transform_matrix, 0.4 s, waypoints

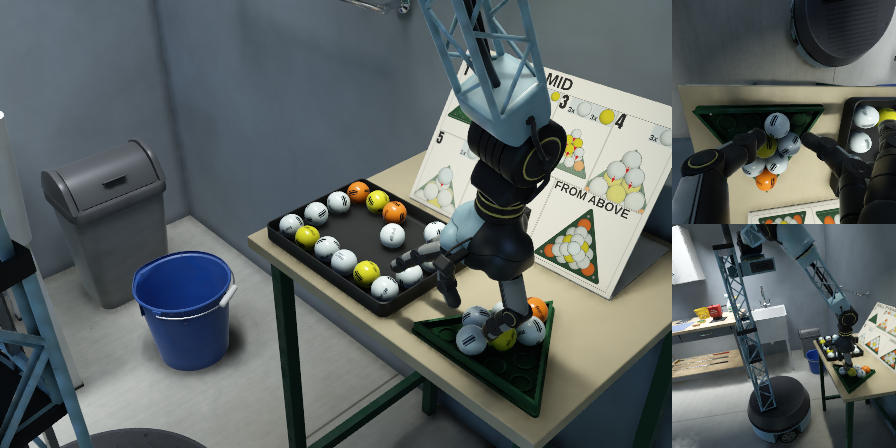R 352 -538 79, 3 13 -99, 25 96 14, 46, tips 0 -36 176, 30 120 161, 0 33 178, -30 120 161. Camera -353 -852 736, 66 51 -56, 59 -80 -3
matrix: -0.968 0.247 0.035 0.352 0.250 0.959 0.131 -0.538 -0.001 0.135 -0.991 0.079; gripper: 0.046; thumb: 0.000 -0.036 0.176; index: 0.030 0.120 0.161; middle: 0.000 0.033 0.178; ring: -0.030 0.120 0.161

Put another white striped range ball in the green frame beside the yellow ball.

matrix: -0.999 0.034 0.000 0.433 0.034 0.986 0.164 -0.420 0.006 0.164 -0.986 0.095; gripper: 0.047; index: 0.030 0.125 0.157; ring: -0.030 0.125 0.157
